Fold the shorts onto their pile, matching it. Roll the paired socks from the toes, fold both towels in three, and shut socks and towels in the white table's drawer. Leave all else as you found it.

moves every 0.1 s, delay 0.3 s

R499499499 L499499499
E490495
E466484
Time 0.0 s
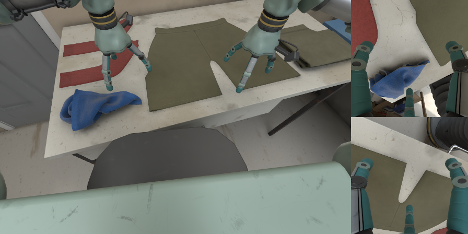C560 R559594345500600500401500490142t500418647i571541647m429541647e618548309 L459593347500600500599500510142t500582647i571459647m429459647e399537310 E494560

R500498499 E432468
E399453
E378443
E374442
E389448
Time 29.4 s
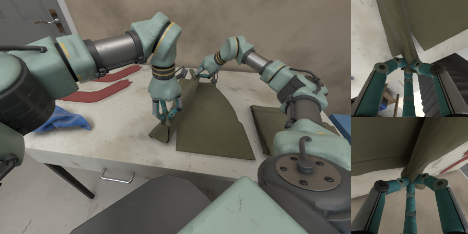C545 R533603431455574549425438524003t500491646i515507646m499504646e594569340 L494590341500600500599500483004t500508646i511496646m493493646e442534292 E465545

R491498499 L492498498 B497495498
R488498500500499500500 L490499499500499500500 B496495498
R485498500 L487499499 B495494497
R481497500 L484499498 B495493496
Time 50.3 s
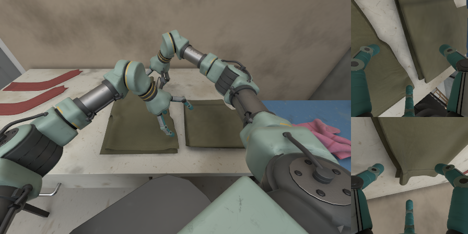C545 R474602424456583535416448516108t500437647i554531647m446531647e550568356 L501604354552584514581446521126t500571647i561465647m439464646e427566291 E465545

R509479494 L494476499
R505485495 L496484499
R503491497
hold
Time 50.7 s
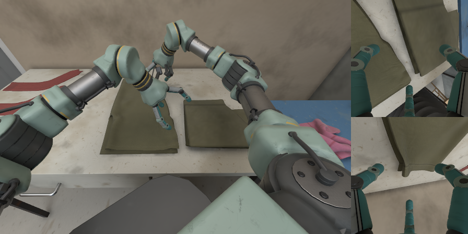C545 R478594423456583535416448516108t500437647i554531647m446531647e554564356 L498595355552584514581446521126t500571647i561465647m439464646e426560291 E465545

hold
hold
R501497497t500510500i493496500m506497500 L495499499500498501500t500490500i493504500m507505500
R501497495t500514500i490494500m509495500 L491499500500497502500t500486500i490505500m511507500
R502496492i490494500m509495500 L485499501499495503500i490505500m511506500
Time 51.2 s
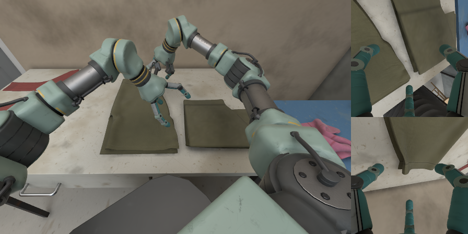C545 R479593422456583535416448516108t500437647i554531647m446531647e555563356 L498593355552584514581446521126t500571647i561465647m439464646e425559291 E465545

R503496489i490494500m509495500 L481498502499493504500i490505500m511506500
R504496487t500502500i496498500m509495500 L477498504499491505500t500498500i490506500m511506500
R505496486t500503500i496498500m504498500 L475498505499490505500t500497500i490506500m511506500
R505497485t500504500i496498500m504498500 L472498505499489506500t500494500i490506500m504503500
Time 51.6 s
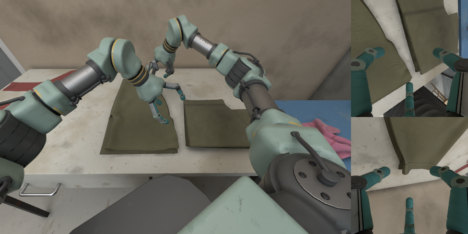C545 R479592421456583535416448516084t500451647i543525647m456526647e556563356 L494594355550585515582448525099t500557647i550471647m451472646e424558291 E465545

R505497484t500505500 L470499505498489506500t500492500i496503500m504503500
R505498482499499499500i495497499m506497499 L467499506498488507500t500491500i496502500m503502500
R506498481499499498500t500511498i486492497m516491496 L466498506498487508500t500501500i499501500m501501500e495492498
R506498478498498496500t500501500i501500500m500500499 L464498507498486508500t500494499i488507498m511506498
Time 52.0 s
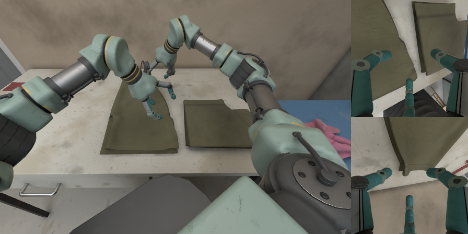C545 R481592417456583535416448516073t500455647i538522647m461522647e560563355 L486593358543588519581453535080t500551647i539477647m460477646e421555289 E465545

R506498476497498495500i504502501m496502501 L463498507499486508500t500496500i499501500m501500500
R507499474496497493500 L461499507498485509500t500495500
R507499472495496492500 L461499508498485509500t500498500m496498501
R507499470494495490500 L461498508498485509500
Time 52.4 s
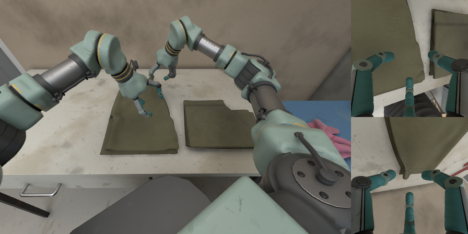C545 R483593411458585533414451516064t500459646i535520646m466520646e564563354 L475595360532592523579461547065t500545646i533481646m467481646e418553288 E465545

R507500468493494489500 L461498508498485509500
R507499467493494488500 L461498507498485509500
R507500466493494487500 L462498507498485509500
R507499466492493487500 L463499507499486508500
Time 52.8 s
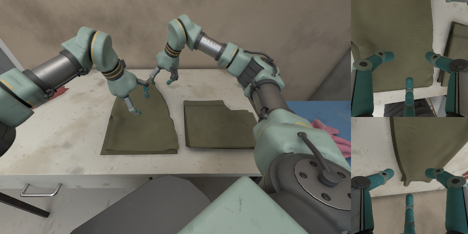C545 R485593402465590526409460514069t500457647i537521647m463521647e565561354 L463595364520595525574469560070t500543646i537479647m463479647e417549288 E465545

R507500467492493486500 L465498507499487508500
R506500468492493487500 L466499507499487508500
R506500469492494487500 L468499506498488507500
R506500470492494487500 L471499506499489507500
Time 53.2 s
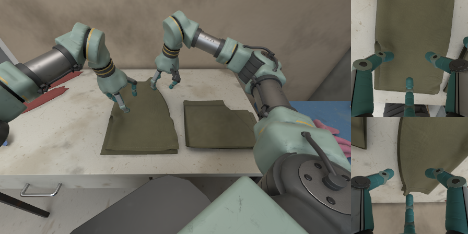C545 R488594392476596517404474511069t500457647i537521647m463521647e564556354 L451595366507597525566476572070t500543646i537479647m463479647e417546287 E465545

R506500472493494488500 L474498505499490506500
R505500474494494489500 L477498504499491506500
R504500477494495490500 L479498503499492505500
R503500481495496491500 L483499502499493504500
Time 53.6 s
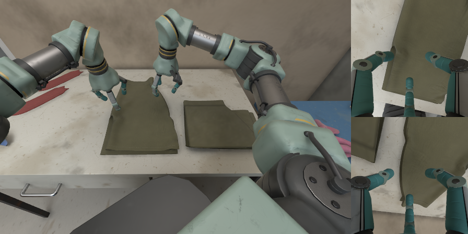C545 R490594383488599507401488506069t500457647i537521647m463521647e561552355 L441595369497597524558482580070t500543646i537479647m463479647e419544288 E465545

R502499484496497493500 L487499501500495503500
R502499489 L492499500500497502500
hold
hold
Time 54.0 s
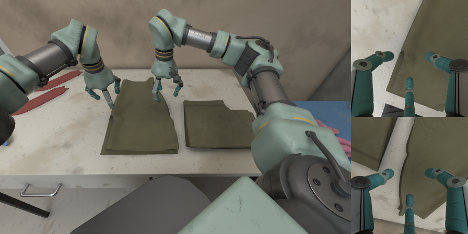C545 R491595377498600501400498501069t500457647i537521647m463521647e558550355 L435595370491597522552486584070t500543646i537479647m463479647e422543289 E465545

L499498498
hold
hold
hold
R498499498 L499499497 B500500499
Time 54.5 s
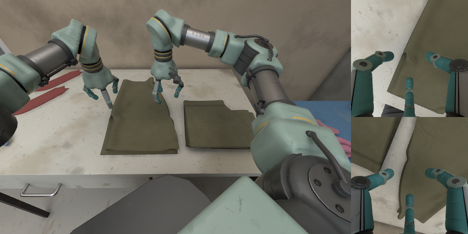C545 R492595375499600500400499501069t500457647i537521647m463521647e558549355 L434595371490597522551486585070t500543646i537479647m463479647e422543289 E465545

R497499498500499499500 L498499497500499500500 B500500498
R495499498 L496499496 B500500496
R493498498500498500500 L494499495 B500500495
R491498498500498500500 L492499493500498500500 B500500493
R490498497500498500500 L490498492 B501500492
R488499497500498500500 L488498491500497500500 B501500490
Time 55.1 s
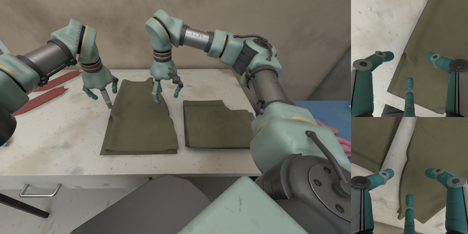C545 R491595375500600500400500500069t500457647i537521647m463521647e557549355 L433595370490597522551486585070t500543646i537479647m463479647e422543289 E465545

R486499496500497500500 L486498490500497500500 B500500488
R484499496500497500500 L484499489500497500500 B500500487
R482498495500496500500 L484498487500496500500 B501500486
R480498495500496500500 L481499486500496500500 B501500485
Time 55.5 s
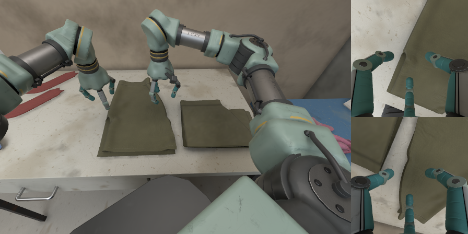C545 R488595375500600500400500498069t500457647i537521647m463521647e555549356 L431595369489597522549486586070t500543646i537479647m463479647e419543288 E465545

R478499495500496500500 L480500486500496500500 B501500483
R477498494500496500500 L478499484500495500500 B501500482
R476498492501495500500 L478498483500495500500 B501500481
R474498492501495500500 L477498481500495500500 B500500480
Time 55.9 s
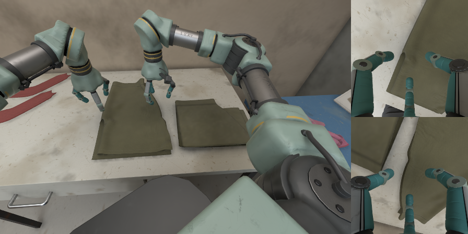C545 R483595374500600500400500494069t500457647i537521647m463521647e550549356 L426595366488597521546486588070t500543646i537479647m463479647e414543285 E465545

R473498491501494500500 L476498480500495500500 B500500479
R472498491500494500500 L475499479500494500500 B501500478
R471499490500494500500 L474499479500494500500 B501500477
R470499490500494500500 L473500478500494499500 B501500476
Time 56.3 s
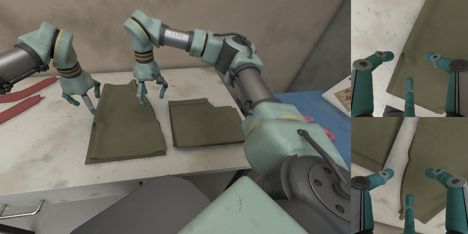C545 R475595372500600500401500488069t500457647i537521647m463521647e542548356 L418595361487597520541487590070t500543646i537479647m463479647e405542281 E465545

R470499489500494501500 L473499477500494500500 B501500476
R469498488500494501500 L473498475500493500500 B501500475
R469498487500493501500 L472498474500493500500 B501500475
R468499486500493500500 L473499473500493500500 B501500474
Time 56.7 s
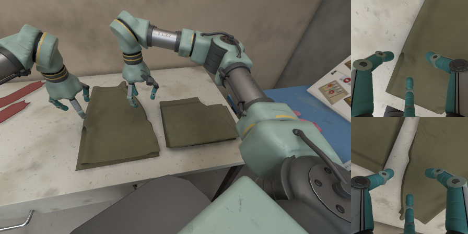C545 R466595370501600500402500482069t500457647i537521647m463521647e534548356 L410595355486597520535486593070t500543646i537479647m463479647e398542275 E465545

R468499485500493500500 L472499473500493500500 B501500474
R468499485500493500500 L473499472500493500500e478505478 B501500474
R469498484500493500500 L474498472500493500500 B501500474
R469498484500493500500 L475498471500493500500 B501500474
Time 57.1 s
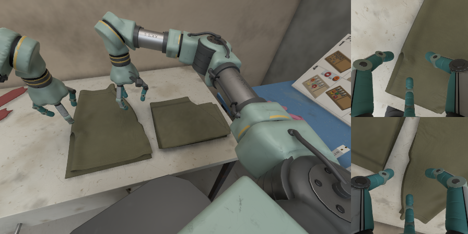C545 R457595367500600500403500476069t500457647i537521647m463521647e526547355 L402595349485597519529486595070t500543646i537479647m463479647e392541270 E465545

R469498484501494500500 L475499471500494500500 B501500474
R470499483501494500500 L476499471500494500500 B501500475
R471499483501493501500 L476499471500493500500 B501500475
R472499483500493501500 L477499471500493500500 B501500475
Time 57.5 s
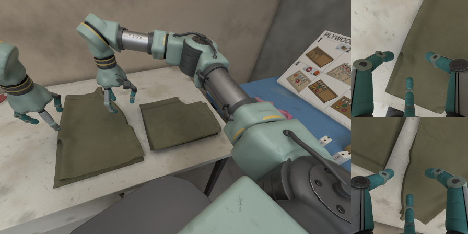C545 R446595362500600499405500468069t500457647i537521647m463521647e515546352 L393595339483597518521486597070t500543646i537479647m463479647e383542261 E465545

R473498483500493501500 L479499471500493500500 B501500475
R473498483500494500500 L480499472500494500500 B501500476
R474498483500494500500 L481498472500494500500 B501500477
R475499482500494500500 L482498473499494500500 B501500478
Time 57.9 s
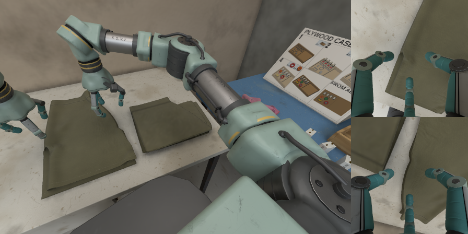C545 R437595357500600500408500461069t500457647i537521647m463521647e507546348 L386595331482597517514486598070t500543646i537479647m463479647e377542253 E465545

R477499483500494500500 L483498473499494500500 B501500479
R479499483500495500500 L484498474500495500500 B501500480
R480499484500495500500 L486499475500495500500 B501500481
R482499484500495501500 L487499477500495500500 B501500482
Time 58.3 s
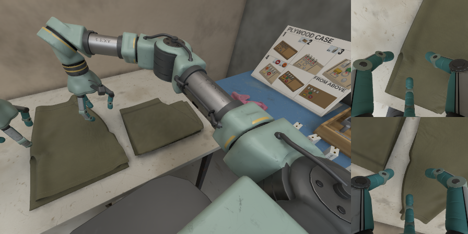C545 R429595352500600500411500455069t500457647i537521647m463521647e498545344 L379595323481597515508486599070t500543646i537479647m463479647e373542245 E465545

R483499485500495501500 L488499478500495500500 B501500483
R485499486500496501500 L489498480500496500500 B501500484
R486499487500496500500 L490498481500496500500 B501500486
R487498488 L492498483 B500500487
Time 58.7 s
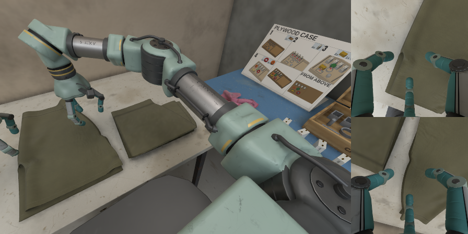C545 R422595348500600500413500450069t500457647i537521647m463521647e492545340 L375595315480597514502486599070t500543646i537479647m463479647e370542238 E465545

R489498489500497500500 L493499484500497500500 B500500488
R491498490500497500500 L494499485500497500500 B500500490
R493499492 L495498488 B501500492
R494499493500498500500 L496499490499498500500 B500500493
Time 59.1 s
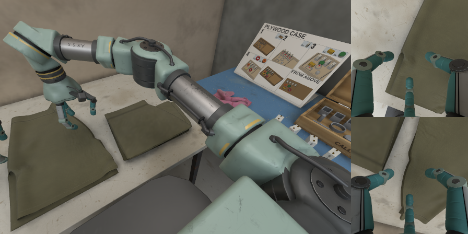C545 R417595344500600500415500447069t500457647i537521647m463521647e487544336 L371595309480597514498486599070t500543646i537479647m463479647e368542232 E465545

R495499495 L497498492499498500500 B500500494
R497499495 L499498494 B500500496
R499498496500499501500 L500498495 B501500498
L500499497
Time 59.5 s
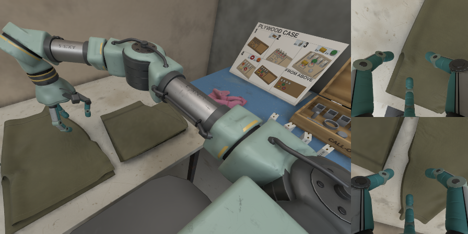C545 R415595342501600500417500445069t500457647i537521647m463521647e484544334 L369595306480597513496486599070t500543646i537479647m463479647e368543229 E465545

R501499499
hold
hold
E504500
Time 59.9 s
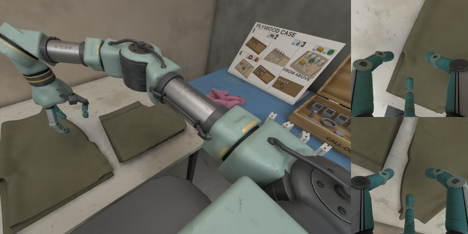C545 R413595341500600500417500444069t500457647i537521647m463521647e484544334 L369595305479597512495487599070t500543646i537479647m463479647e367542228 E465545

E523502
E554505
E587508
E608509
E610509
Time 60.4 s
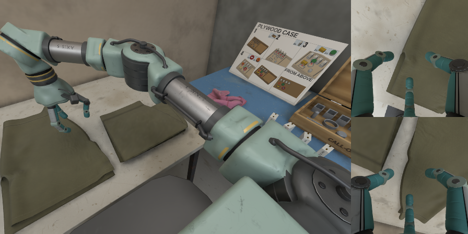C545 R418595344500600500415500448069t500457647i537521647m463521647e488544334 L372595310480597513499487599070t500543646i537479647m463479647e367542234 E467545

E591508
E558505
hold
hold
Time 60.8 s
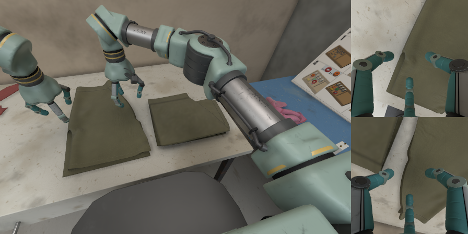C547 R471594369500600500401500487069t500457647i537521647m463521647e531544331 L415595356487597520539487591070t500543646i537479647m463479647e379542289 E492547

hold
hold
hold
hold
